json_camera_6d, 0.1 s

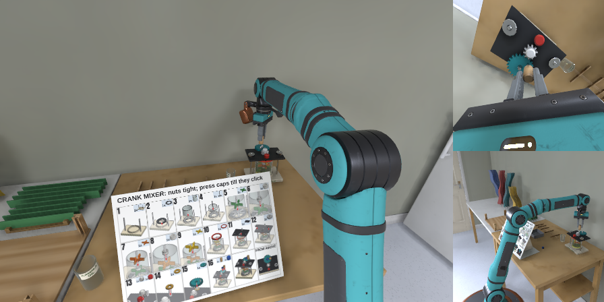R 164 -65 953, 0 88 47, -56 39 -73, 20. Base. Camera 1393, -1 -88 -47
{"arm": {"position": [0.164, -0.065, 0.953], "rotation": [0.827, 0.259, -0.499, -0.562, 0.387, -0.731], "gripper": 0.020}, "base": [0.000, 0.000, 0.000]}

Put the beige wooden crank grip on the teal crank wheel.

{"arm": {"position": [0.165, -0.047, 0.962], "rotation": [0.827, 0.259, -0.498, -0.562, 0.388, -0.731], "gripper": 0.000}, "base": [0.000, 0.000, 0.000]}
